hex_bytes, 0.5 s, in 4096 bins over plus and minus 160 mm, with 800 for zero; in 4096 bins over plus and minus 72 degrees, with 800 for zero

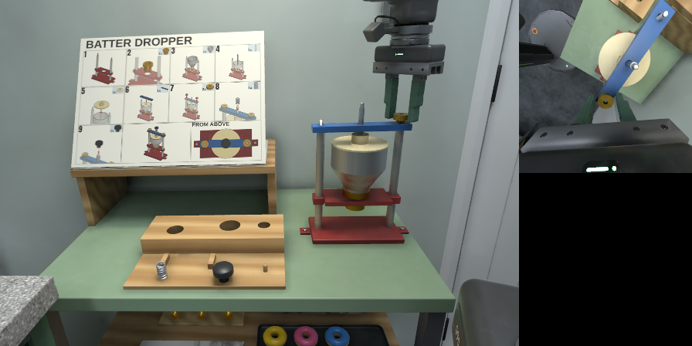R 262 137 638, 0 100 -1, -56 1 83, 38. Camera 392, -1 36 93, 100 4 0

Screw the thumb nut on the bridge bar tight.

8007FC7FE7FF7FB362C53
